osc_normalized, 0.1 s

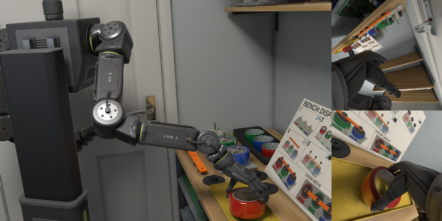R -93 -650 58, -1 -9 -100, -8 -99 9, 81, tips 15 -17 100, 18 94 102, 3 93 103, -11 90 102, -23 87 87. L 250 -73 204, 28 -39 88, -1 91 41, 81, tips 13 10 103, 18 -89 104, 3 -90 105, -11 -90 102, -24 -88 86. Base. Camera -1088 -735 607, 92 29 -27, 28 -96 -7

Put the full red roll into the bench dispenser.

[0.046, 0.018, 0.135, 0.000, 0.000, 0.000, -1.00, -0.007, -0.004, 0.000, 0.000, 0.000, 0.000, 0.000, 0.000, 0.000, 0.000, 0.000, 0.000, 0.000, 0.000, 0.000, 0.000, 0.003, 0.000, 0.000, 0.000, 0.000, -1.00, 0.000, 0.000, 0.000, 0.000, 0.000, 0.000, 0.000, 0.000, 0.000, 0.000, 0.000, 0.000, 0.000, 0.000, 0.000, 0.000, 0.000, 0.000]
